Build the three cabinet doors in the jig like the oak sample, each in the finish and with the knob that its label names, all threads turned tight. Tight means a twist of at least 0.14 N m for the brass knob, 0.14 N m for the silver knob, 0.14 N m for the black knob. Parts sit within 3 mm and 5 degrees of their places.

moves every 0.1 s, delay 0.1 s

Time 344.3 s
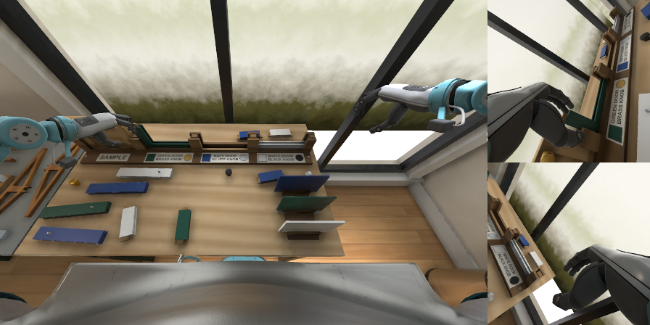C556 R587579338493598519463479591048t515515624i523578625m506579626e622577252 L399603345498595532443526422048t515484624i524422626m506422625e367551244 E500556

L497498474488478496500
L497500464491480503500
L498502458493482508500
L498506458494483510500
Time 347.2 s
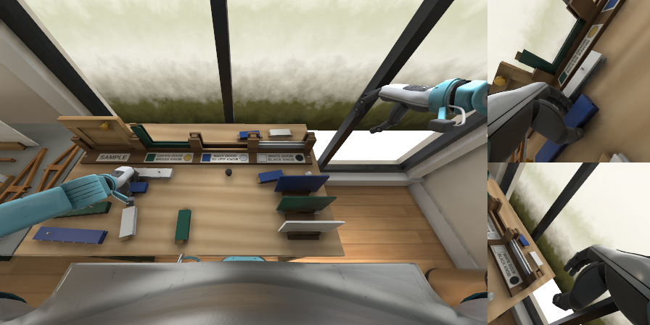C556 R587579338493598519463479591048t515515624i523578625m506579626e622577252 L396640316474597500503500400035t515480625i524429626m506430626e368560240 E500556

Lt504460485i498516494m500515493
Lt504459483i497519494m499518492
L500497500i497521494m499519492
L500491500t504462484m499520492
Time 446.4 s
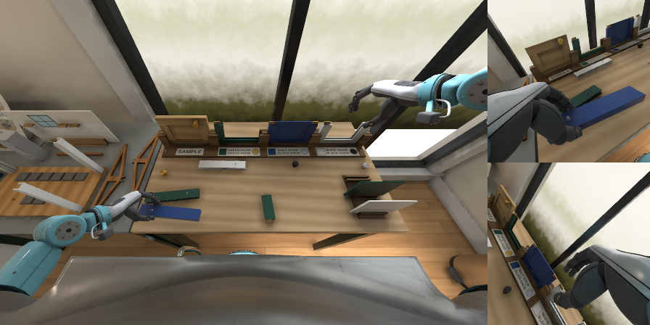C556 R584580343492598519463480591043t515518624i523576625m506576625e629563253 L422642295542591498494500400031t515476624i524430626m507431625e391586201 E500556

R493502499501496496500t500503500i500497500m500497500 L507496506499501501500
R485504498503492492500i500499500m500499500 L515491514498502502500
R473507496505485486500t501508499i500497499m500497499 L526485526497503504500e503519532
R463510494506480480500t500503500i501497500m500497500 L535480535496504506500
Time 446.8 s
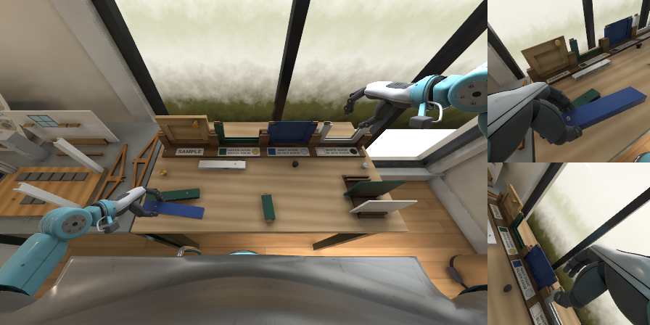C556 R580581343498598521454480587039t515520625i523574625m506574625e628564254 L426640298540592495492498400031t515476624i525430626m507431625e391588205 E500556

R456512493507476476500t501505499i500497500 L541476541495505507500
R454513492508475475500t500499500i500500501m500499500 L543475543495506507500
R454513491508474475500t500503500i500499500m500499500 L544474543495506507500
R454514491508474475500t500498500i501500500 L545473544495506508500e529512580
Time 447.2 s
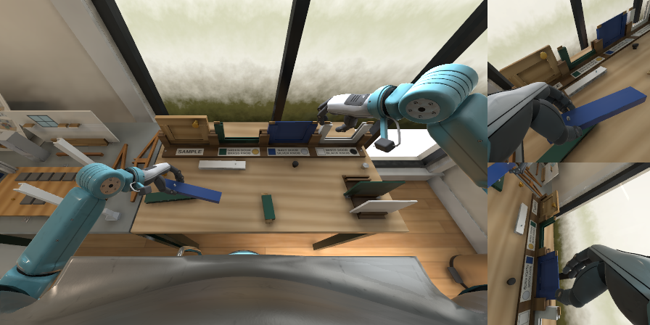C556 R563586340522591535423494564033t515524624i524572626m506572625e623569263 L443631315529594485485489402031t515476624i525430626m507431625e394598230 E500556

R454514491508474475500i500499500 L545473544495506508500e537505580
R455514492508474475500t500498500 L545473544495506507500
R455514492507474475500 L544473544495506507500
R455514491507474475500 L544472544496506507500
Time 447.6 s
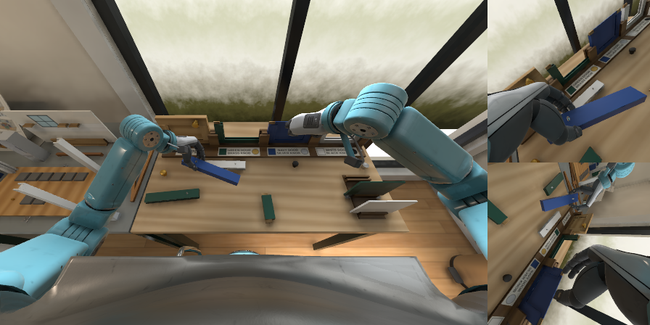C556 R544591337536574556407521531033t515523624i524571626m506571625e612573276 L462620333517595475479479405031t515476624i525430626m507431625e408599263 E500556

R456515491508474475500 L545473543496506507500t507460483i496523492
R457515491508474476500 L545474542496505507500e544461555
R457515491507474476500 L543475540496505507500e537450550
R457515491507474475500 L538477538496505506500e532444543
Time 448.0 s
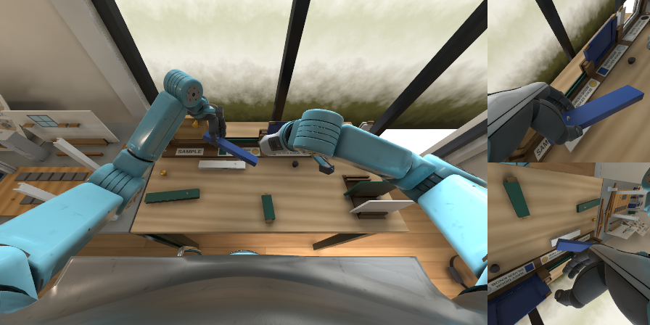C556 R526596334534553577415553501034t515522624i524571626m506571625e597576287 L480609350503594467474469409031t516476624i523430626m507431625e427587289 E500556

R458515492508474475500 L528483529497504504500e526453529
R460514493508475476500 L518489519499502502500e520470516
R466513499506479480500 L509494509
R474513507504484486500
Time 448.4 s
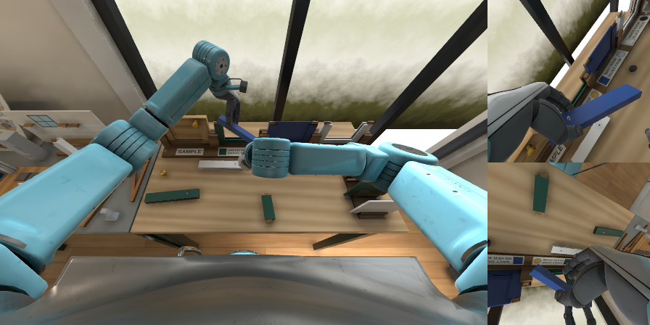C556 R508601332518533592443580482034t515522624i524571626m506571625e581575296 L490603360496593463472464411031t517476624i523430626m507432625e439567303 E500556

R486511517501491494500
R495509523499497500500 Lt503460482
R500507521499500503500
R501505514499501503500
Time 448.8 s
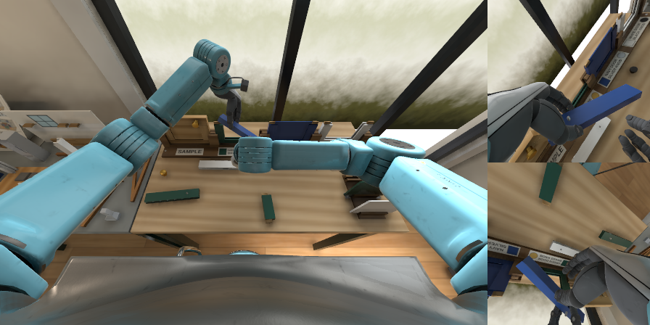C556 R502606340511531595452585478034t515522624i524571626m506571625e576573298 L491602361496593464471464411031t517476624i523430626m507432625e440567303 E500556

hold
R500501502
hold
hold
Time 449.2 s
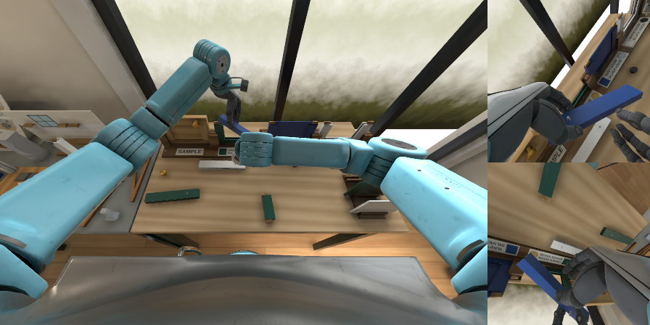C556 R502607342511531594450584478034t515522624i524571626m506571625e576573298 L491602361496593464471464411031t516476624i523430626m507432625e440567303 E500556

hold
R501501505500499500500
R503503510500497500500 Lt503460483i499523492
R505505517500497500500
R505506520501497500500t500502501i500496500m500498501
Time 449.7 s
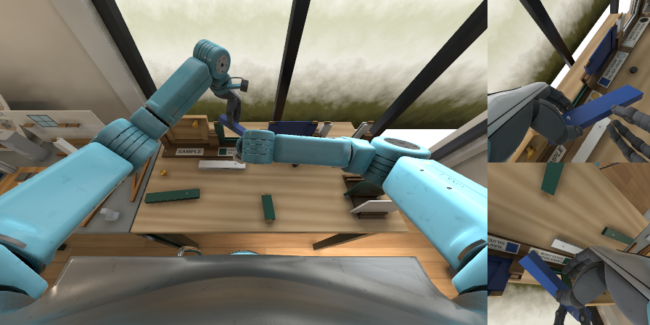C556 R503608345509531595451584477034t515522624i524571626m506571625e577573298 L491602361496593464471464411031t516476624i524430626m507431625e440567303 E500556

R503505516t500504501i500494500m500496501
R501504510t500504500m500495500
Rt500506500i500494500m500494500
Rt500506500i500494500m500494500
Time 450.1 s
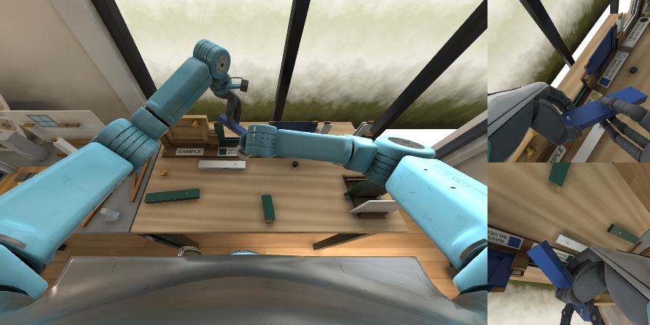C556 R504610351507531595451584476025t515526625i524565626m506567626e579572298 L491602361496593464471464411030t514476624i525430626m507431625e440567303 E500556

Rt500505500i500494500m500495500
Rt500505500m500494500
Rt500501499i500500499m500494499
Rt500505499i500496499m500498499
Rt501514496i499492498m500495497
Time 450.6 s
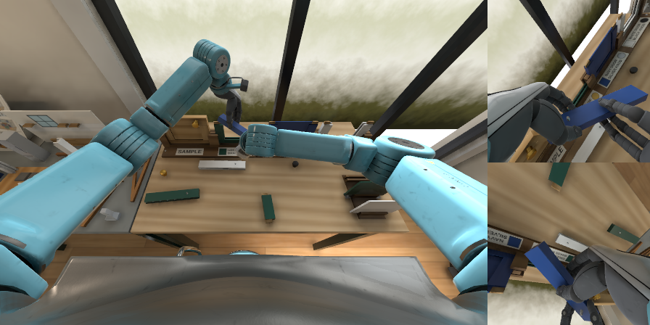C556 R504610351507531595451584476016t515530625i524561626m506561626e579572298 L491602361497593464471464411030t514476624i525430626m507431625e440567303 E500556

Rt502522492i498489496m500491495
Rt502523492i498488496m499490495 Lt506460483
Rt502523491i498487495m499489495 Lt503479494i498512497m499510497
Rt502522492 L500499501t501500500i500500501m500501500
Lt500501500i500499500m500499500
Lt500501500i500498500m500498500
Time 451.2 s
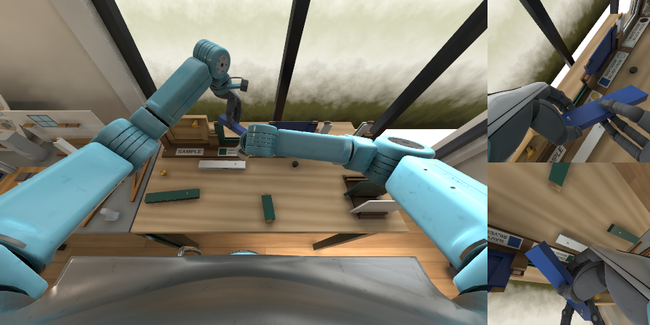C556 R504610351507531595451584476013t515532624i525560626m506561625e579572298 L491602361496593464471464411032t515477624i525430626m507431625e440567303 E500556

Lt500501499i500498499m500497499
Lt500501500i500497500m500497500
L500496502t500508500i500493500m500491500
L500491504i499493500m499491500
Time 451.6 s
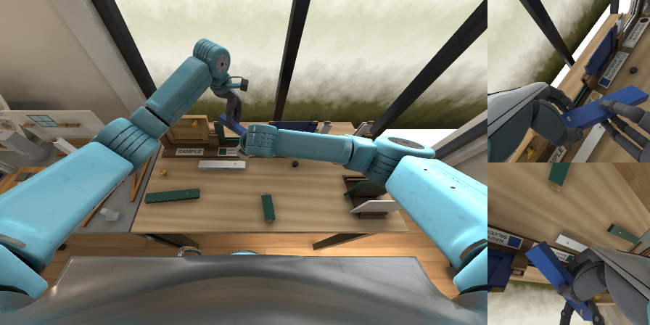C556 R504610351507531595451584477013t515532624i525560625m506561625e579572298 L491602361496593464471464411037t515480624i525427626m507428625e440567303 E500556

L501481507t500505500i499496500m499494500
L501471511m499500500
R502499502500502502500 L497466509t501499500
R504499504500506504500 L491470501502501500500
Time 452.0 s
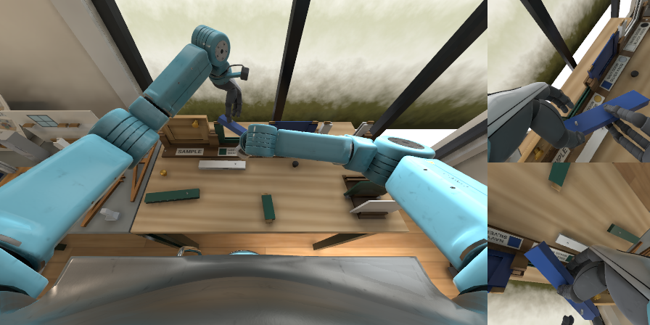C556 R504610351507531595451584476013t515532624i525560625m506561625e579572298 L491595364497593464471464411050t515486624i524421626m506420625e443561305 E500556

R508499507499514508500 L482480490505501499500e468500499
R512498511499522512500 L471492477506501499500e446509493
R516496514500528516500 L463501468507501499500e438517485
R519496516500531518500 L459505465507501498500
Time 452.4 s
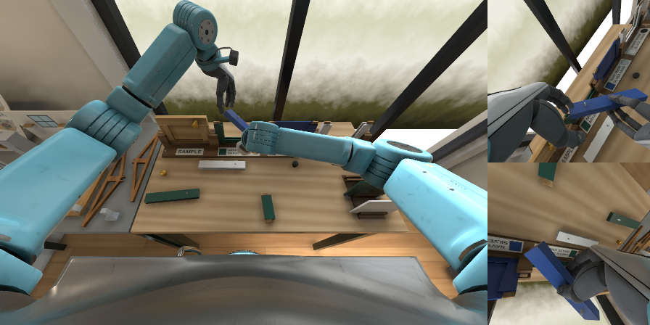C556 R508609354521533592438578486013t515532624i525560625m506561625e578574297 L484586361497595470470470409049t515485624i524421626m506422625e431559305 E500556

R521496517500531519500 L454506471509502498500
R521496518499531520500 L446507480510502498500
R520496518499531521500 L439507488512502497500
R521496518500531522500t503523492 L436507493513502496500
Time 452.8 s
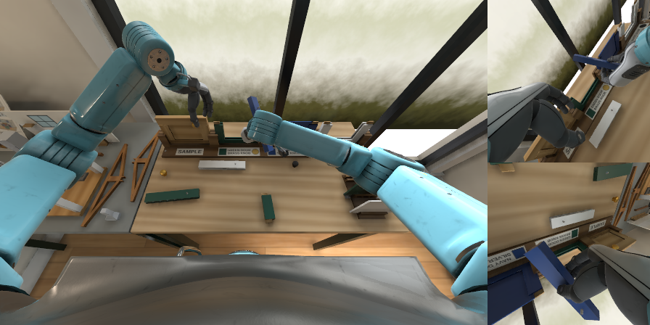C556 R518608361549544575420558518013t515532624i525560625m506561625e577579295 L464588350499599483467484407049t515485624i524421626m506422625e406568294 E500556

R522497518500530522500 L435508494513502497500e449507448
R523497518500530522500 L435508493513502497500
R523496518500530522500 L437508491513501497500
R523496518500531522500 L441507487512501497500
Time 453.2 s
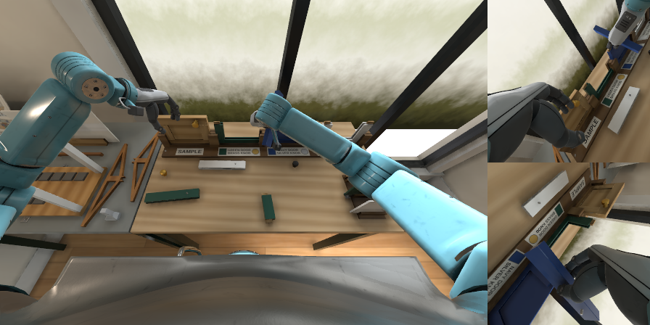C556 R527607367560563549422532554013t515532624i525560625m506561625e576581293 L438591348504600503464504407049t515485624i524421626m506422625e384571272 E500556

R524496518500531522500 L452506486510501498500
R525497518500530522500 L466504489507501499500
R526497518500530521500 L482502493504501499500
R526497518499530521500 L493501497
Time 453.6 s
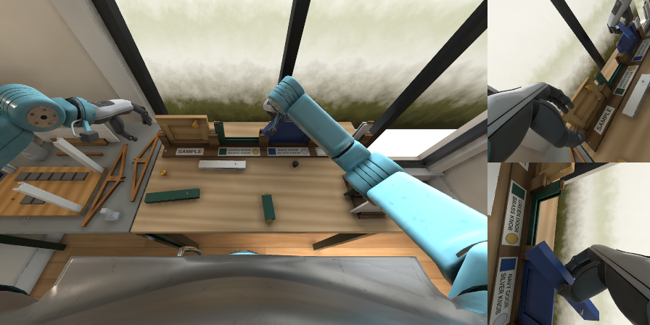C556 R537607374552582523447510584013t515532624i525560625m506561625e574582293 L417593343507598518463519409049t515485624i524421626m506422625e370561250 E500556

R525498517500529521500
R523500516500527520500
R519504513500522516500e500495503
R512508508500515510500
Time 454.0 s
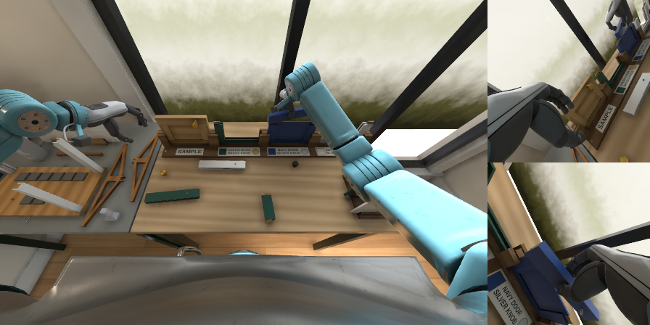C556 R547607380530595503486501599013t515532624i525560625m506561625e571580295 L415594342508598519463521410049t515485624i524421626m506422625e369559248 E500556

R507510504500508505500
R502509501
R500506500501500500500
Rt504523492
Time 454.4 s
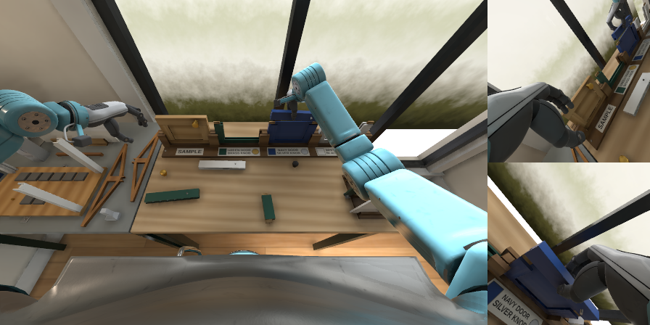C556 R550611382520598499500501600013t515532624i525560625m506561625e571580295 L415594342508598519463520409049t515485624i524421626m506422625e369559248 E500556

R500501500
hold
hold
hold
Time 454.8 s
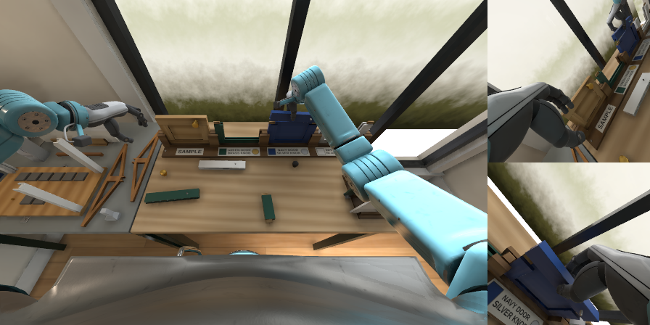C556 R550612382521598500500500600013t516532624i525560625m506560625e571581294 L415594342508598519463520409049t515485624i524421626m506422625e369559248 E500556

R500500500501500499500
R500500500502500498500
R499501500502501498500
R499501500503501497500
R499501500503501497500
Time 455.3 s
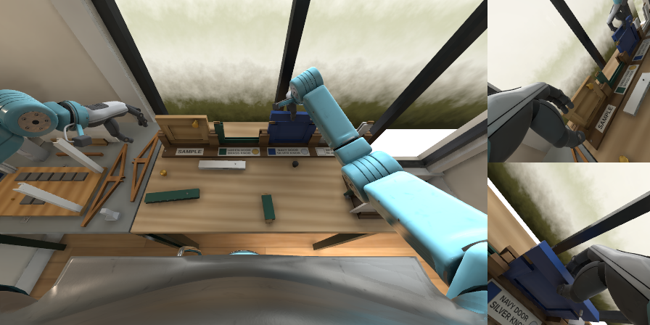C556 R550612382523597502501498600013t516532624i525560625m506560625e571581294 L415594342508598519463520409049t515485624i524421626m506422625e369559248 E500556

R499501500503501497500
R499502500502500498500
R499504499502500499500
R500506500
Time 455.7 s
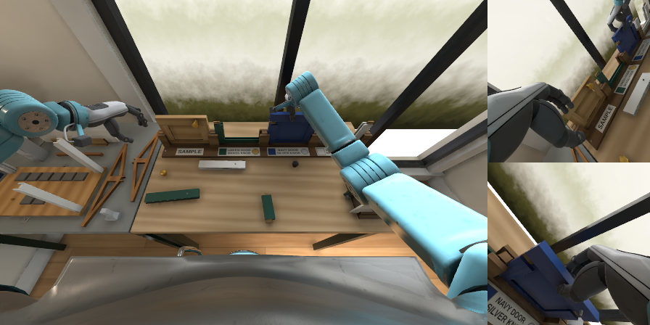C556 R550613383526596506501494600013t516532624i525560625m506560625e571583293 L415594342508598519463520409049t515485624i524421626m506422625e369559248 E500556

R500508500
R500508500
R500507500
R500505500
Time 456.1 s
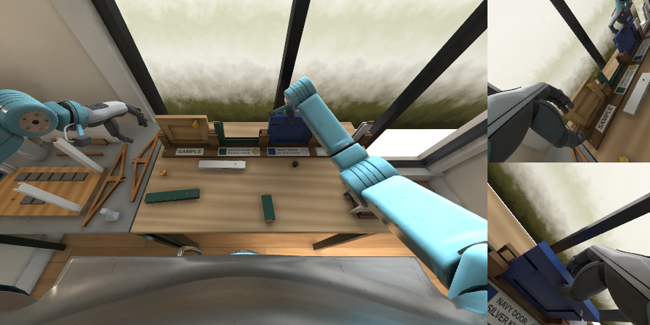C556 R550616383527596507502493600013t516532624i525560625m506560625e571584292 L415594342508598519463520409049t515485624i524421626m506422625e369559248 E500556

hold
hold
R500500500
Ri496486495m500490496
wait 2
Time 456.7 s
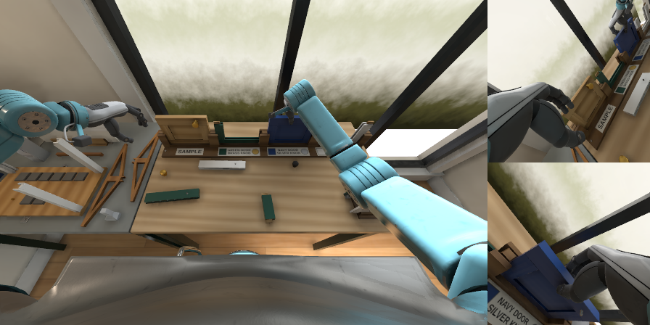C556 R550617383527596507502493600013t516532624i525560625m506560625e571584292 L415594342508598519463520409049t515485624i524421626m506422625e369559248 E500556

Rt502512497i499493498m499495498
R500499500t501500500i501500500m499500500
Rt500499500i501501500m499501500
Rt500499500i501502500m500502500
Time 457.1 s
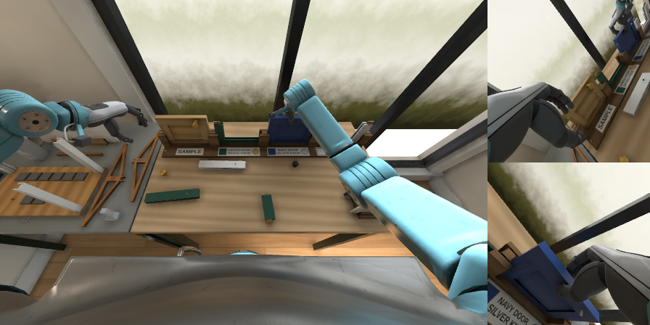C556 R550617383527596507502493600016t516530625i524560626m506561626e571584292 L415594342508598519463520409049t515485624i524421626m506422625e369559248 E500556

Rt500499500i500502500m500502500
R500499500t500498500i500503500m500503500
R499495499t500496500i500505500m500504500
R497489498t499498500
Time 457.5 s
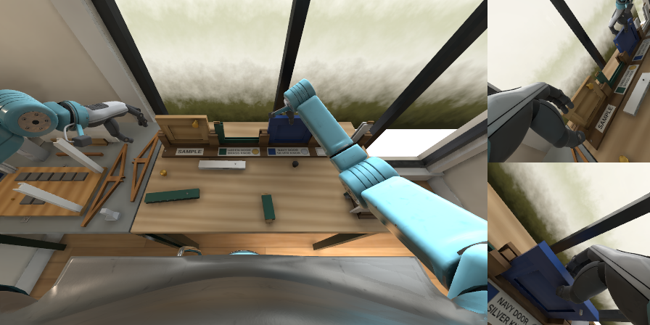C556 R550616383527596507502493600020t516528625i524563626m506564626e571584292 L415594342508598519463520409049t515485624i524421626m506422625e369559248 E500556

R497481496
R498476492t499502500i499499500m500499500
R510481482499500502500
R523491471499500503500
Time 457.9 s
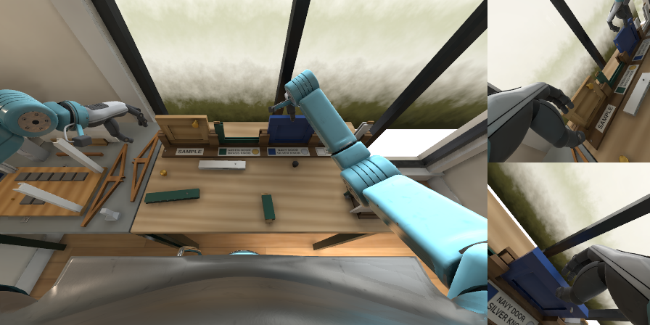C556 R549608380526596507501492600024t515527625i524566626m506566626e572583292 L416594342508598519463520409049t515485624i524421626m506422625e369559248 E500556

R535500460499500504500
R542506453498499504500
R546508451498499504500
R547509451498500504500e548509452
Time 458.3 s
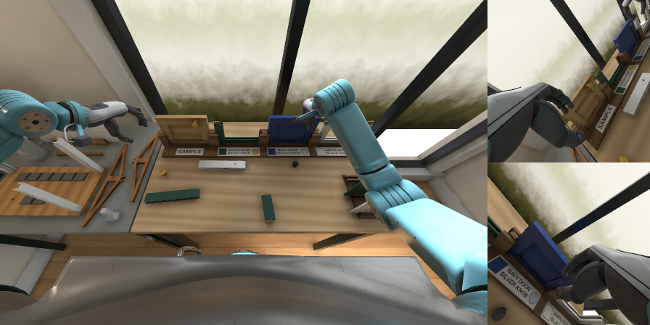C556 R564608363521598506501494600022t515528625i523565626m506565626e586590281 L415594342508598519463520409049t515485624i524421626m506422625e369559248 E500556

R546509450498500505500
R546509450498500505500
R546509450498500504500
R546509450498500504500
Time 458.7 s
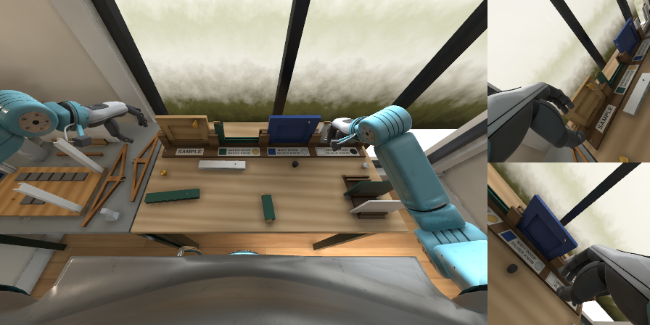C556 R583612342514599504501496600022t515528625i523565626m506565626e605593259 L415594342508598519463521409049t515485624i524421626m506422625e369559248 E500556

R546508451498499505500
R546508451498499505500e522482435
R545508451498500504500e510485436
R545508451498500504500e500488439
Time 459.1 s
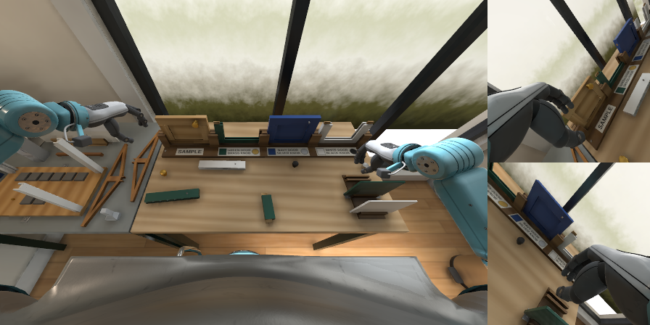C556 R601616321507600502500498600022t515528625i523565626m506565626e619586232 L415594342508598519463521409049t515485624i524421626m506422625e369559248 E500556

R544508453498500504500
R542508456498500503500
R532506466499500502500
R521504478499500502500
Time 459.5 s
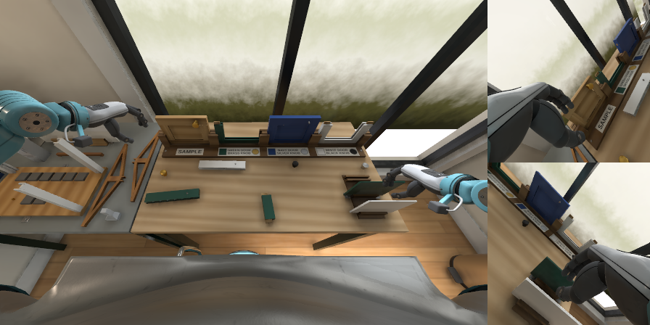C556 R619619302501600501499499600022t515528625i523565626m506565626e617582209 L415594342508598519463521409049t515485624i524421626m506422625e369560248 E500556

R511502489
L500500501
hold
hold
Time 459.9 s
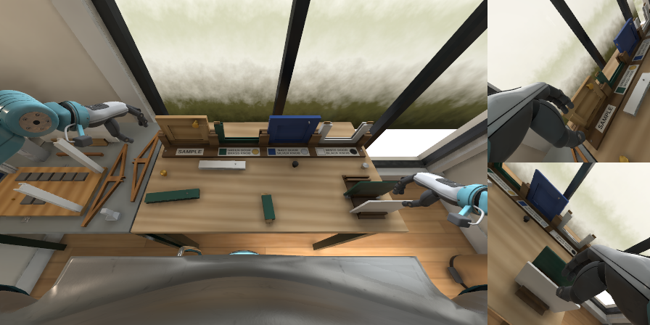C556 R623620298500600500499500600022t515528625i523565626m506565626e615581203 L415594343508598519463520409049t515485624i524421626m506422625e369560248 E500556

hold
R499507501500501500500
R498514500
R498521500500501500500
R498525500500501499500
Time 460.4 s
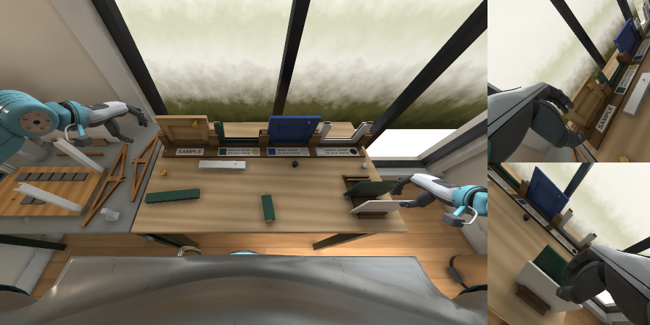C556 R622622298500600500500500600022t515528625i523565626m506565626e614582203 L415594343508598519463520409049t515485624i524421626m506422625e369560248 E500556

R498525500
R499522500t500504500i500496500m500496500
R500516500t500506500i500493500m500494500
R500511500t500506500
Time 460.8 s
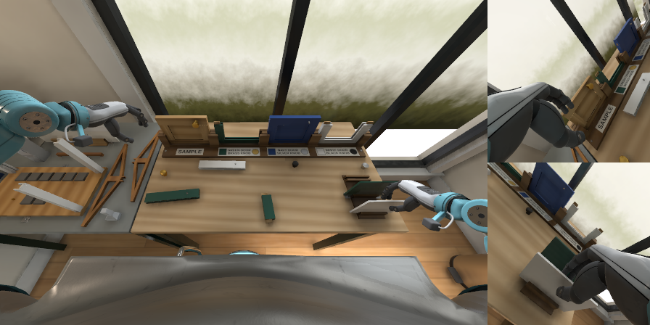C556 R622632298501600500501500600021t515529625i523564626m506565626e612585203 L415594343508598519463520409049t515485624i524421626m506422625e369560248 E500556

R500505500t500506499i500493499m500494499
Rt500506499i500493499m500494499
Rt500505500i500494500m500495500
Rt500504500i500495500m500495500
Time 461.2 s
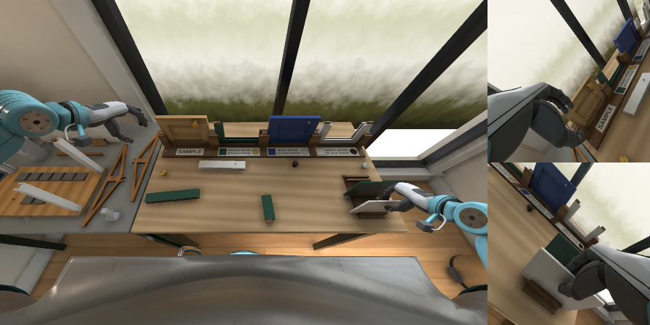C556 R622635298501600500501500600005t515536624i524556625m506557625e611586203 L415594343508598519463520409049t515485624i524421626m506422625e369560248 E500556

Rt500501500i500499500m500500499
Rt501506497i499497498m500498498
Rt501512495i499495497m499497497
Rt502514495i498494497m499495498
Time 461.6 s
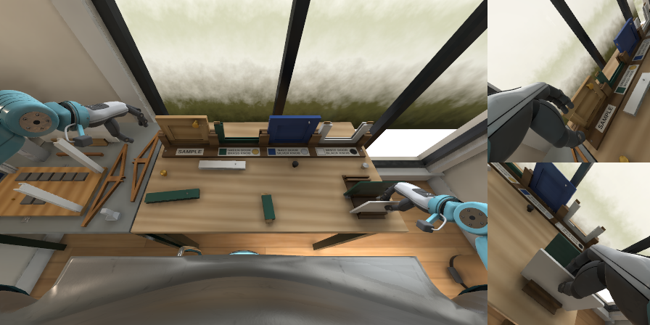C556 R622635298501600500501500600003t515536625i524554626m507555625e611586203 L415594343508598519463520409049t515485624i524421626m506422625e369560248 E500556

hold
Rt501512496i498493498
hold
R500499500m500495498
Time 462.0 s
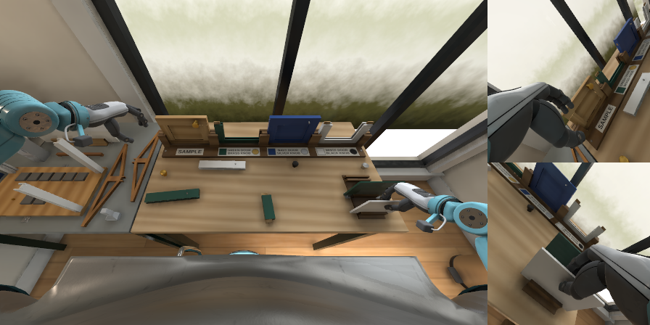C556 R622635298501600500501500600001t515538624i523554626m506555625e611586203 L415594343508598519463520409049t515485624i524421626m506422625e369560248 E500556

R500494500
R500487500
R500478500
R500472500
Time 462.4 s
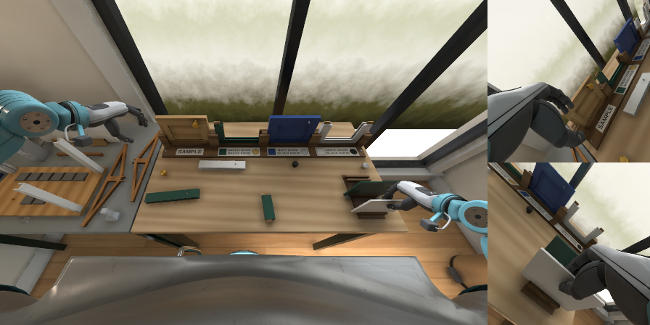C556 R622632298501600500501500600001t515538624i524554626m506555625e611585203 L415594343508598519463520409049t515485624i524421626m506422625e369560248 E500556

R500475500
R500482500
R500491500
hold
